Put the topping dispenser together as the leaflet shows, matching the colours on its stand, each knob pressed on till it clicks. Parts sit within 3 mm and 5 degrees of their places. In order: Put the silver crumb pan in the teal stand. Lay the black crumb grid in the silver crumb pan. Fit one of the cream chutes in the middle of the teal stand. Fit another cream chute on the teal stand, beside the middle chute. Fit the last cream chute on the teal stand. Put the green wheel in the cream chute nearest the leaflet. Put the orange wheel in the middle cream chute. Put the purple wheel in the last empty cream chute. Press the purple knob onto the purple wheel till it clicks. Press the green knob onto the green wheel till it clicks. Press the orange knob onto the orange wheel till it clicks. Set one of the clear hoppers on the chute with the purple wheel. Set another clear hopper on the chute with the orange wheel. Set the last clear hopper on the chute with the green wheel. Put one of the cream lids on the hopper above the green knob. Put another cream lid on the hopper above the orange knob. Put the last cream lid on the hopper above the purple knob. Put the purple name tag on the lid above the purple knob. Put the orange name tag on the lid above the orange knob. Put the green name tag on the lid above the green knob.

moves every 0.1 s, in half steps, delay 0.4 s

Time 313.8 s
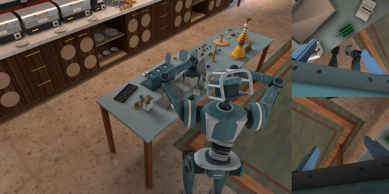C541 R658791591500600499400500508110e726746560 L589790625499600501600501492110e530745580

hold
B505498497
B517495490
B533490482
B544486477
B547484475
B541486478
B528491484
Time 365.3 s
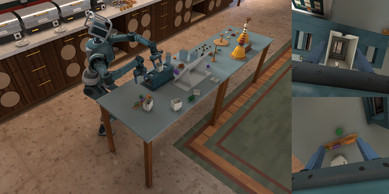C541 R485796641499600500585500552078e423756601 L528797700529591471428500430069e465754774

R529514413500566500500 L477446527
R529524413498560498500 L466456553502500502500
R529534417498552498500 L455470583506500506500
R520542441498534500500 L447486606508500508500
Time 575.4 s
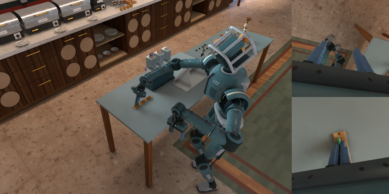C541 R474828607470591470430500572003e559752642 L540762461501600500427501568067e600721419

R500484502
hold
hold
hold
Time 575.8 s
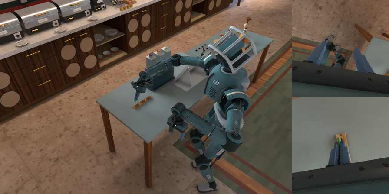C541 R474815607470591470430500572003e560745646 L541762461501600500427501568067e600721419

B498498500
B492493500
R500500500 B483486500
B475480500
B468474500
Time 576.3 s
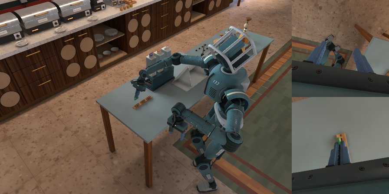C541 R474813607470591470430500572003e560743647 L541762461501600500427501568067e600721419

B464470500
B461467500
B460467500
B462468500
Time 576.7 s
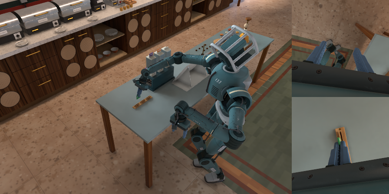C541 R480813612470591470430500572003e566743652 L547762466501600500427501568067e607721425

B466471501
B471476501
B478482500
B486488500
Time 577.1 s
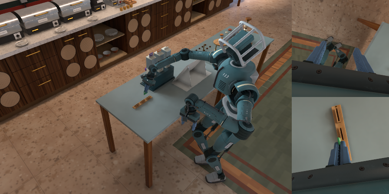C541 R497813627470591470430500572003e582743667 L563762481501600500427501568067e623721439

hold
hold
hold
hold
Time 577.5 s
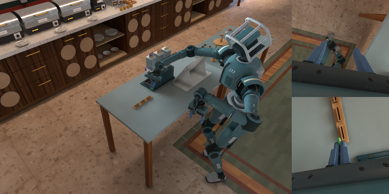C541 R509813638470591470430500571003e595743678 L576762492500600499427501568067e635721450

hold
hold
hold
hold
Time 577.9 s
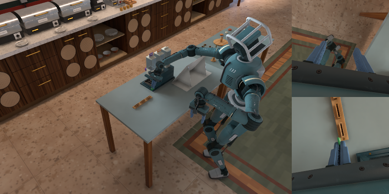C541 R510813639470591470430500571003e596743679 L577762493501600500427501568067e637721451

hold
R500468500
R500432500
R500398502
R502382504
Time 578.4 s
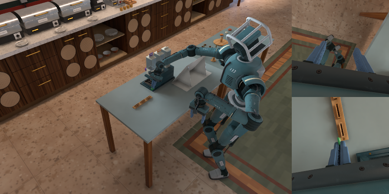C541 R510813639470591470430500571003e596743679 L577762493501600500427501568067e637721451

R502370506e507440516
R504370510e506436510
R507370516
R509374522
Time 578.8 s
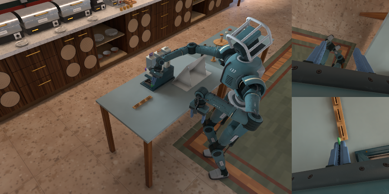C541 R510800639470591470430500571003e597738682 L577762493501600500427501568067e637721451

R513376534
R522388547
R530414571e535466531
R539442593500502500500
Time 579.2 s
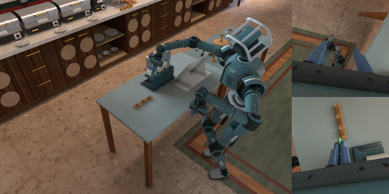C541 R511772641470591471430500571003e599725685 L577762493501600500427501568067e637722451

R547470609
R552492616
R552500618
R552502618
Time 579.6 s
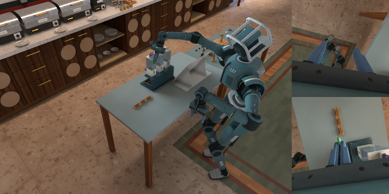C541 R516748652470591471430500571003e603716689 L577762493501600500427501568067e637722451

R552500618e547504533
R552500618e543502527
R552500616e535504521
R547502607e524502515
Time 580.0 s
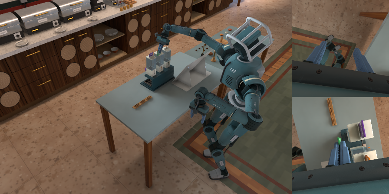C541 R526744677469590470430500572003e615717700 L577762493501600500427501568067e637721451

R537506581
R524510551502500498500
R511510524
R502504506
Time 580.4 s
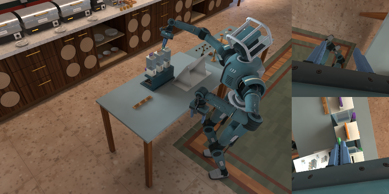C541 R537744702469590470430500572003e625719706 L577762493501600500427501568067e637722451

hold
hold
hold
hold
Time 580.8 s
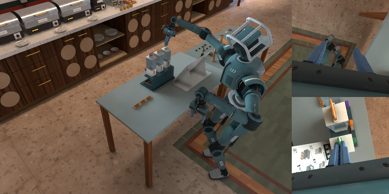C541 R543745715470591470430500572003e627719707 L577762493501600500427501568067e637722451

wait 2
R500506498498500500500
R500514498
R500518500498500500500
R500516500
R500516500
R500516500
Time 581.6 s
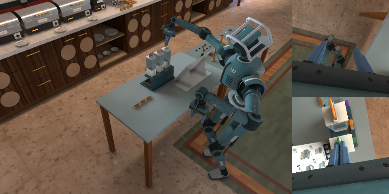C541 R543746715470591470430500572003e627720707 L577762493501600500427501568067e637722451

R500514500
R500512500
R500508500
hold
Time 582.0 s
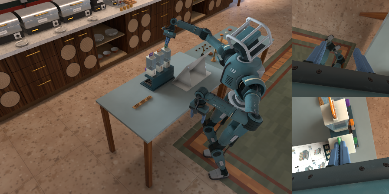C541 R543749715470590469430501572003e628721708 L577762493501600500427501568067e637722451

hold
R500500500500500500515
hold
hold
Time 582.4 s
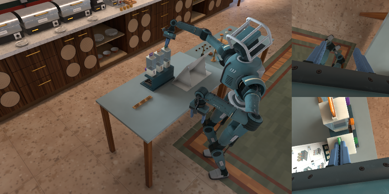C541 R543752715470590469430501572003e629722708 L577762493501600500427501568067e637722451

hold
R502496502
R508480508
R514464512500498500500
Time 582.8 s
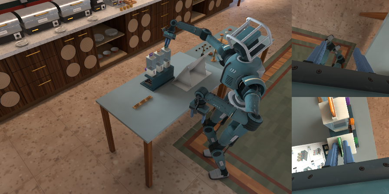C541 R543752715470590469430501572017e629722708 L577762493501600500427501568067e637722451

R522456501504492502500
R531460483508484502500
R539484455516468503500
R542506433524452503500
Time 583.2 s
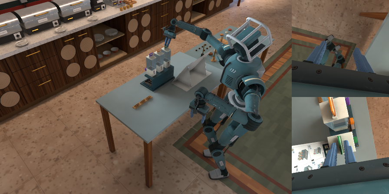C541 R544749716470590469430501571018e629722708 L577762493501600500427501568067e637722451

R540520425528444503500
R536526427528438501500
R532528431526434499500
R530528433526432499500e506498502
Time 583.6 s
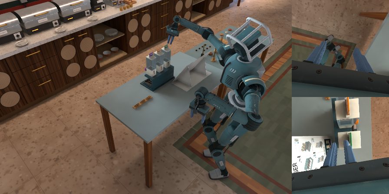C541 R551744710473592473418493557018e634721710 L577762493501600500427501568067e637722451

R530528435524430497500
R530528435522432495500
R530530433520432493500
R530532431518432491500
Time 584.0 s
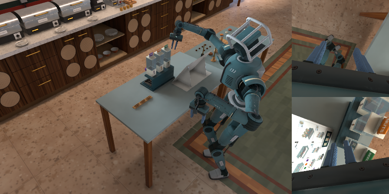C541 R559749694482597482402484512018e639724712 L577762493501600500427501568067e637722451

R532534427516438491500
R532534425514444492500
R526530435508460494500
R518522451504476496500e484492493
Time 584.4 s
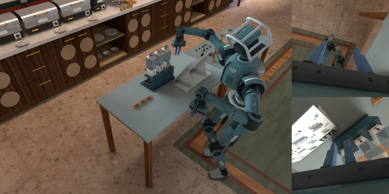C541 R566755680492599492409490459018e638723712 L577762493501600500427501568067e637721451

R509512474502488496500
R504502492500496498500
hold
hold
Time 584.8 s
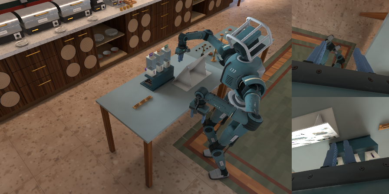C541 R572762666499600500430499429018e633723710 L577762493501600500427501568067e637721451

R500500500500500500540
R500500500500500500540
R500500500500500500540
R500500500500500500539
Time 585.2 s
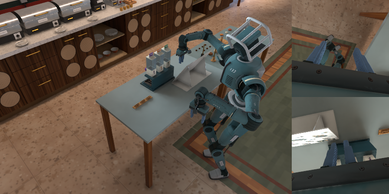C541 R573763664500600500432500426018e632722710 L577762493501600500427501568067e637721451

hold
hold
hold
hold
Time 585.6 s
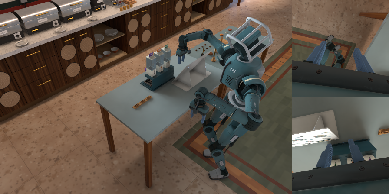C541 R573763664500600500432500426045e632722710 L577762493501600500427501568067e637721451

hold
hold
hold
hold
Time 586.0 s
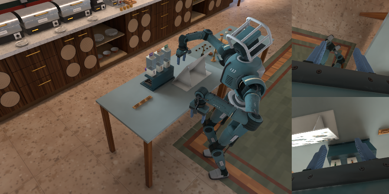C541 R573763664500600500432500426070e632722710 L577762493501600500427501568067e637721451

hold
hold
hold
hold
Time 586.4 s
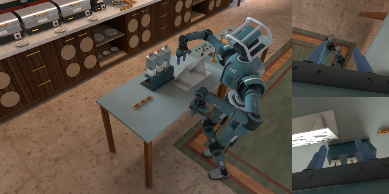C541 R573763664500600500432500426070e632722710 L577762493501600500427501568067e637721451

hold
hold
hold
hold
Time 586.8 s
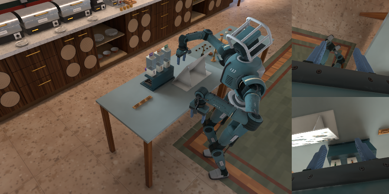C541 R573763664500600500432500426070e632722710 L577762493501600500427501568067e637721451

done
